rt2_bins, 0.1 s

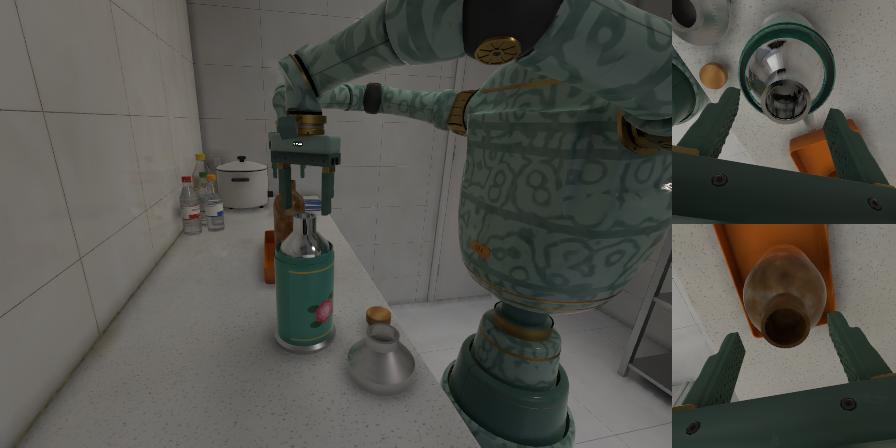R 528 -402 263, 1 0 -100, 100 -1 1, 70. L 524 3 271, 0 1 -100, 80 -60 0, 70. Base. Camera 585 541 412, -20 -93 -31, -98 21 2

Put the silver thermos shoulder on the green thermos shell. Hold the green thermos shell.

0 128 128 133 128 128 128 94 128 128 133 128 128 128 92 128 128 128
